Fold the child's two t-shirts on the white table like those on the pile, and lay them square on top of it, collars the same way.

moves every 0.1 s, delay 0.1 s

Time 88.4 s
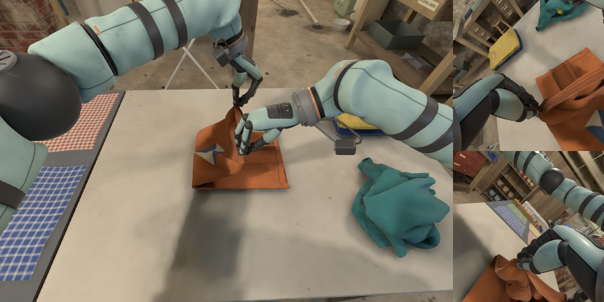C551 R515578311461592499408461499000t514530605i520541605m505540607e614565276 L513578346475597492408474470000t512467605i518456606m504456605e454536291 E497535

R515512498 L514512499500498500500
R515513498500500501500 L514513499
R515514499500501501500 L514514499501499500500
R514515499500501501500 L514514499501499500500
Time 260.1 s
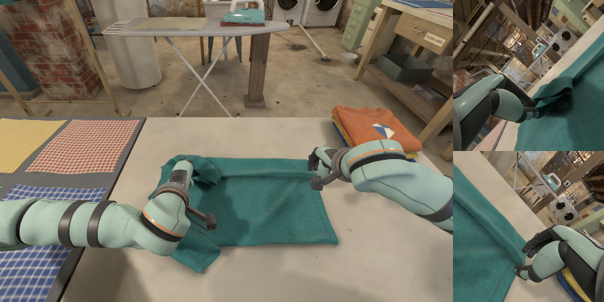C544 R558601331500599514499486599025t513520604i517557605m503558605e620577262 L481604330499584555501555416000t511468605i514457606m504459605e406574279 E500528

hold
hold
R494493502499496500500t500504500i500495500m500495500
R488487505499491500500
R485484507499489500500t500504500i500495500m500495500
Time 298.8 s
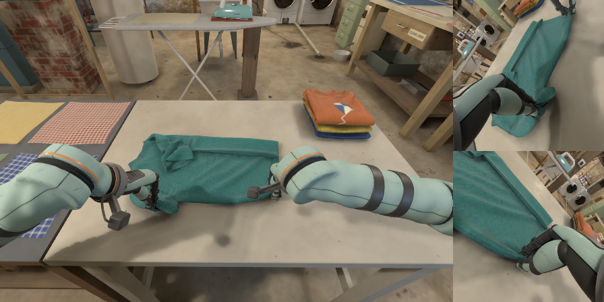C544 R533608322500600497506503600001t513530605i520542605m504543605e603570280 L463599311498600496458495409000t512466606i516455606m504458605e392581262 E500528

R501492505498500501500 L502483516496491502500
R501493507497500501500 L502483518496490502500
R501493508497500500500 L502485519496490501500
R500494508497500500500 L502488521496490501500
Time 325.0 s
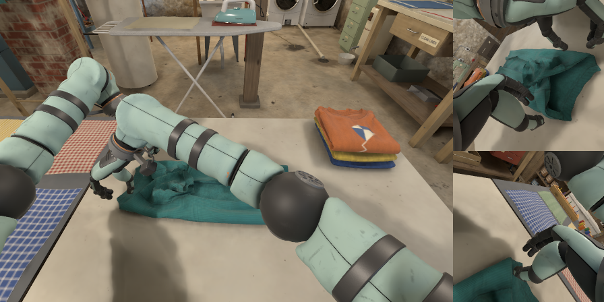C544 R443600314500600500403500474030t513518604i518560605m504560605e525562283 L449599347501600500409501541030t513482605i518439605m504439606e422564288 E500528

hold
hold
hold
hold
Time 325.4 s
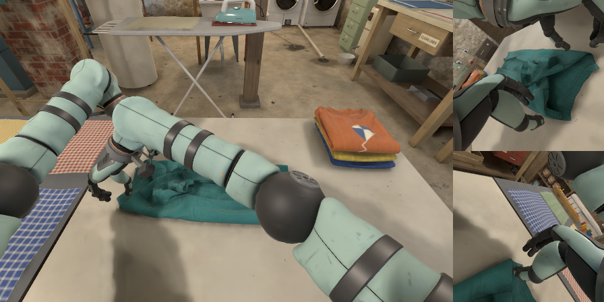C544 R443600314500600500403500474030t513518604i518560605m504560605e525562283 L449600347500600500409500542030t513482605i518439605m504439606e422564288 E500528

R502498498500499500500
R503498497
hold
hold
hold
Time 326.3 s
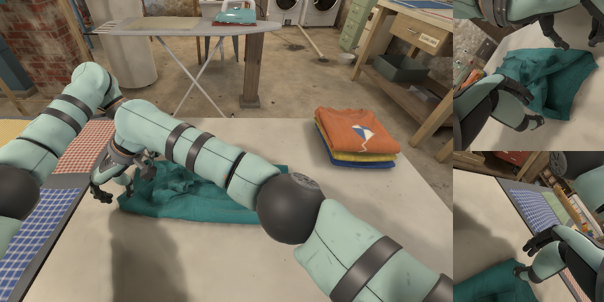C544 R443603314500600500404500473030t513518604i518560605m504560605e526563283 L449602347500600500409500542030t513482605i518439605m504439606e422566288 E500528

R502511498e500501499 L501512498
R502512498e499501498 L501512497
R503511498e498502498 L501512497
R503509499e498503498 L501509498
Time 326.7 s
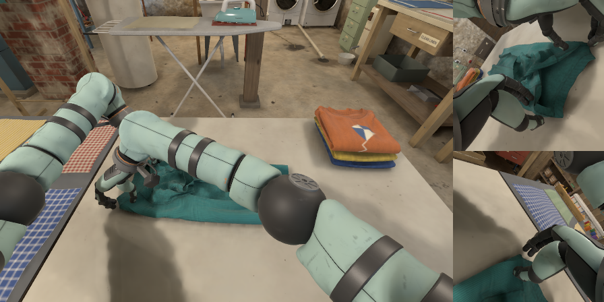C544 R443609314500600500404500473030t513518604i518560605m504560605e526564283 L449609347500600500409500542030t513482605i518439605m504439606e422569287 E500529

R502505499e498501498 L501504497
Re498501499
hold
hold
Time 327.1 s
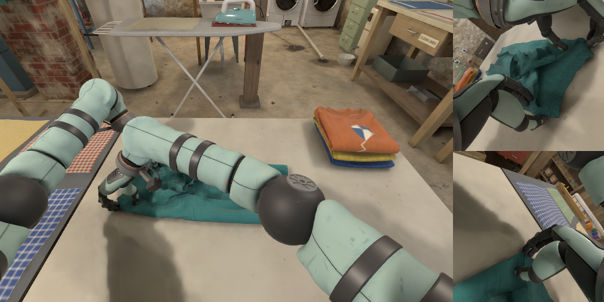C544 R443610314501600500404501473029t512519604i518560605m504560605e526564284 L449610347501600500409501542029t513482605i517440605m503441605e422569288 E500528

Rt501498501 L500502499i501499501
Rt501501501i500498500m500498500 Lt500496500i501501501m500501501
R502502499t500504501i500496500m500495500 L501502499t500494500i500503501m500504501
R503502500i500496500 L502502498t500494500i500505500
R504502500t501505500i500495500m500495500e504500501 Lt500495500i500505500m500504500
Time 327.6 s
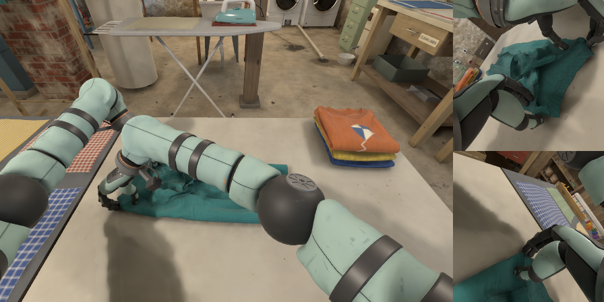C544 R443610314501600500404501473025t512521605i518558605m504557605e526564284 L449610347501600500409501542023t513478605i518443606m504443605e422570288 E500528

R504502500t501505500i500495500m500495500e504498502 L501503498t500495500i500505500m500505500
R503502500t501504500i500495500m500495500e503499502 L501503498t500495500i500505500
R503502500t501504500i500495500m500495500e503500502 L501503498t500494500i500506500m500504501
R503502500t501504500i500495500m500495500e503500501 L501503498t500494500i500506500m500504501
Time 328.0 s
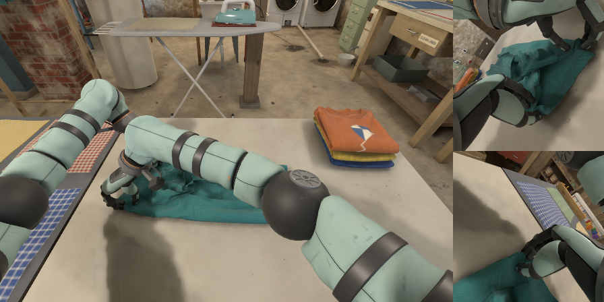C544 R445610315501600500404501473014t512525604i518552605m504552605e528562286 L450610347501600500409501542013t513474605i518448606m504448605e422570288 E500528

R503502500t501504500i500495500m500495500e503500501 L501503498t500493499i500506499m500504500
R503502500t501504500i500494500m500495500e502501500 L501503498t500492499i500507499m500505500
R503502500t501504500i500494500m500495500 L501503498t500492499i500506500m500505500
R503502500t500504500i500493499m500494500 L502503497t500498499i500505500m500505500
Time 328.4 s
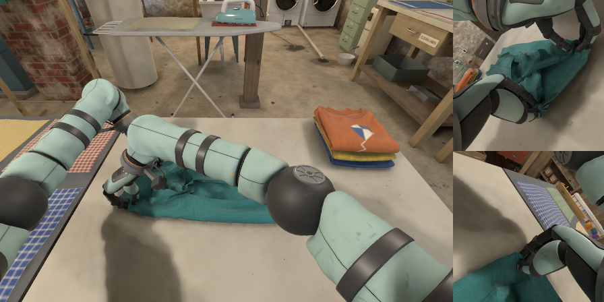C544 R446610315500600500404500474004t512530604i518547606m504546606e529562286 L451610346501600500409501542004t513470605i518453606m504452605e422571287 E500529

R503502500t500505500i500493498m500494499 Li500501499m500505500
R503503500t500501500i500493498m500493499 L501503498m500505500
Rt501506498i499494498m500496498 Lm500505500
Rt501513495i498489496m500494496 Lt500489497i499505499m500501499
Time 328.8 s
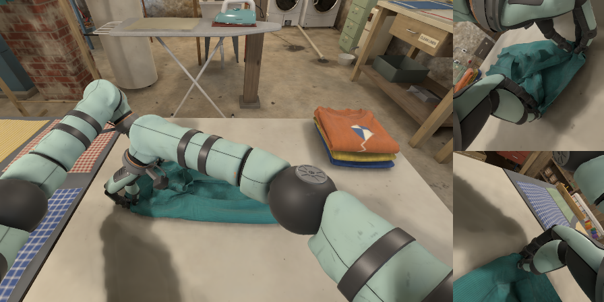C544 R446610315500600500404500473001t513530605i519544606m503543607e530562287 L452610346501600500409500542003t513472605i518456605m503457605e422571287 E500528

Rt502521492i498485494m501492495 Lt501482494i499510497m500502498
Rt502521491i498484493 Lt502476491i499514495m500504497
Rt503521492 Li499513494
hold
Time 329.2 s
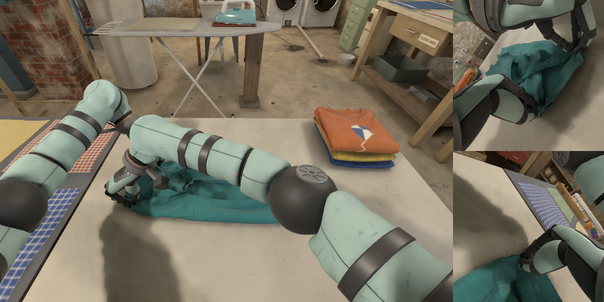C544 R446610315500600500404500474000t512531605i518543606m504543606e530562287 L452610346500600500409500542000t513470605i521458605m503458604e422571287 E500528

Li495510495
hold
hold
R502501499 L500501499i497512495m501504498
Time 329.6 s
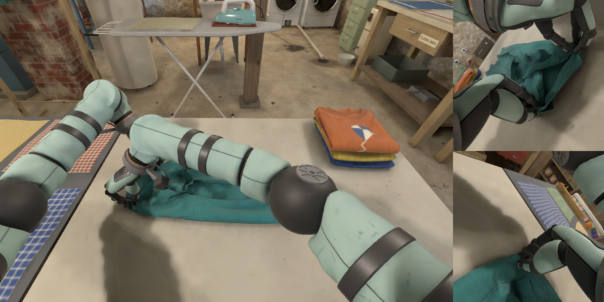C544 R446610316500600500404500474000t513531605i520543606m504543606e530562287 L452610346500600500409500541000t512469605i519458605m503458604e422571287 E500528

R503496499500501500500 L501495500
R503489499 L502489500500498501500
R504482498500501501500t502522491m500491495 L504482498500496501500i500513494
R506479497500502501500 L505478496501496500500
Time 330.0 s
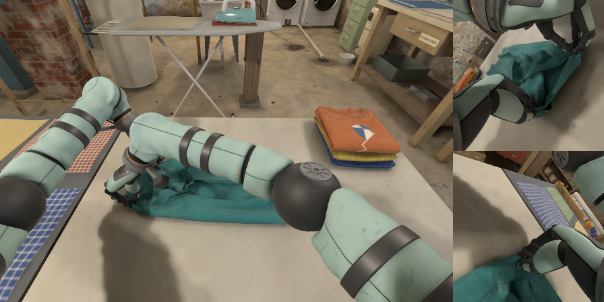C544 R447607315500600500403500475000t513531605i520543606m505543606e533560287 L452607345499600500408500540000t511469605i516457606m503458604e420569286 E500529

R508479496499502502500 L506478496501496500500
R510480497499502502500 L507480497500495501500
R511482498500502502500 L508483498500495501500
R510485498500502502500 L507486498500496500500
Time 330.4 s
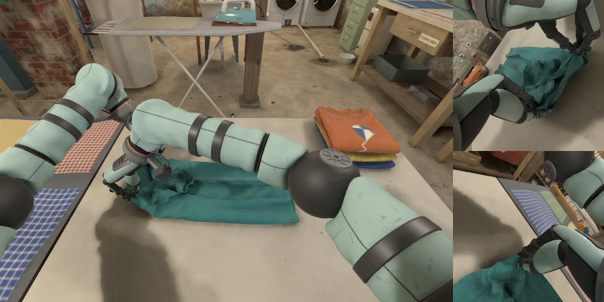C544 R450599314498600500403498478000t513531605i520543606m506543606e540557291 L455599345498600500406498533000t512468605i518457606m503458604e418567286 E500529

R506491498 L505491498500498500500
hold
hold
hold
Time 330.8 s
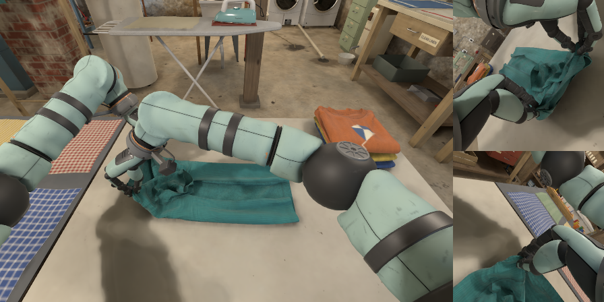C544 R452596314497600500402497479000t513531605i520543606m506543606e542556291 L456596345498600500405498531000t512468605i518457606m503458604e417566286 E500528

hold
hold
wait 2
R507492498499501501500 L506492498500498500500
R513485497 L511485497500497501500
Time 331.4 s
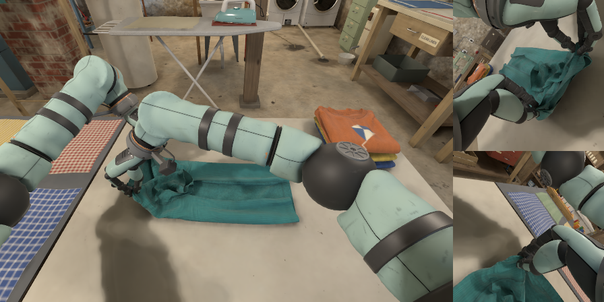C544 R452596314497600499402496479000t513531605i520543606m506543606e544556292 L457596345498600500405498530000t512468605i518457606m503458604e418566286 E500528

R517483497500502502500e519492505 L513482497501496501500
R518483497500502502500 L514483497501496501500
R518483496499502502500 L515483497500496501500
R519484497499502502500 L516483497500495501500
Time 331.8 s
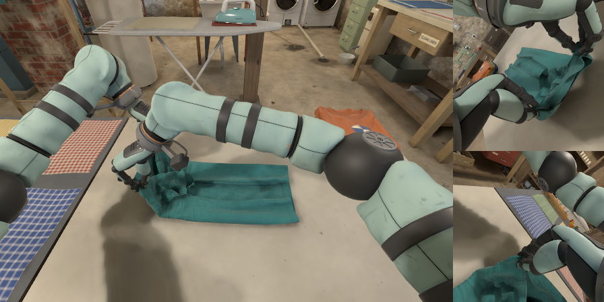C544 R459589313494600499402494482000t513531605i520543606m506543606e553552294 L462589344497600501403497525000t512468605i518457606m503458604e418563287 E500528

R521485497500502503500 L517485497500495501500
R522486497500502503500 L519486497500495501500
R524487497499503502500 L521487497500495501500
R526488497499503502500 L522488497501495501500
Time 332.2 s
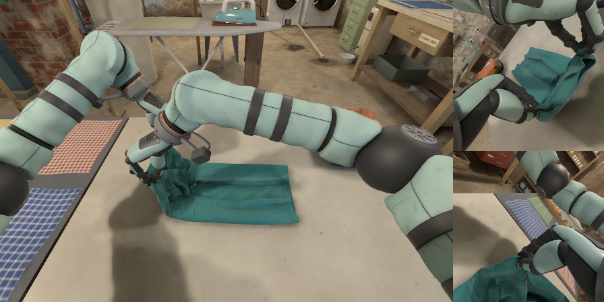C544 R468583312490599499402489486000t513531605i520543606m506543606e565550294 L470583344495600500402495517000t512468605i518457605m503458604e420561288 E500528

R527489496499502503500 L524488497501495501500
R528489497499502503500 L526489497500494501500
R530490497499503502500 L528490497500494501500
R530491497499503502500 L528491497500494501500
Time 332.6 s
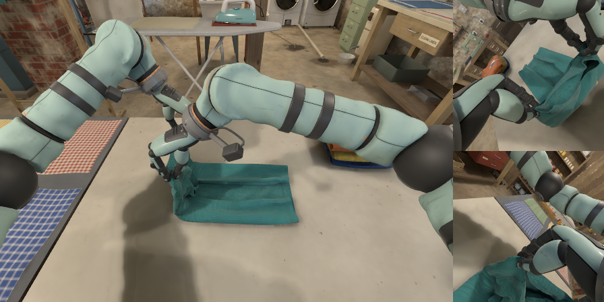C544 R480578312485599499402485490000t513531605i520543606m506543606e578550293 L480579343493600500401493509000t511468605i518457605m503458604e425558290 E500528

R530493497500503503500e531500492 L529493496500494501500
R531495497500503503500 L528495496501494501500
R531498497499502503500 L528497497501494501500
R531501497499502503500 L529499497500494501500
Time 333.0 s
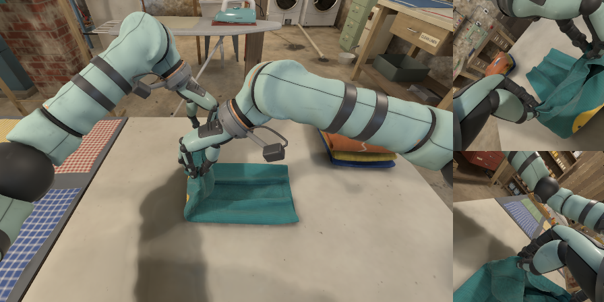C544 R493576311481598499402481495000t513531605i520543606m506543606e593550288 L493576342491600500400491499000t511468605i518457605m503458604e432556292 E500529

R531504497500503502500 L529503497500494501500
R531506497500503502500 L529505497500494501500
R530507497500503503500 L528507497500494502500
R528508497500503503500 L526508498500494502500
